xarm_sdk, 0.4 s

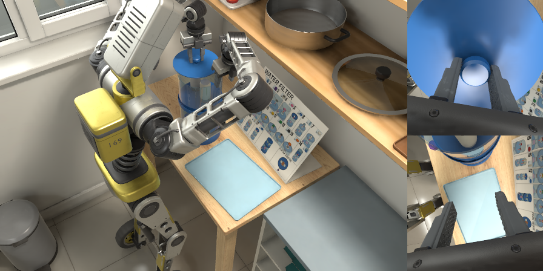R 386 -36 1172, 1 26 -97, 100 -3 0, 52. L 390 156 1146, 0 0 -100, 96 -28 0, 35. Base. Camera -286 -911 2134, 36 55 -75, 83 -56 0
right.set_servo_cartesian([385.5, -36.0, 1171.8, 179.9, -14.8, 88.6])
right.set_gripper_position(401)
left.set_servo_cartesian([389.7, 155.8, 1146.3, -179.7, -0.2, 73.7])
left.set_gripper_position(270)
base.move(0.0, 0.0, 0.0)

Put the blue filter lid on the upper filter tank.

right.set_servo_cartesian([385.3, -35.9, 1171.8, 179.9, -14.9, 88.6])
left.set_servo_cartesian([389.0, 129.0, 1135.8, -179.9, 0.1, 73.5])
left.set_gripper_position(0)
base.move(0.1, 0.0, 0.0)
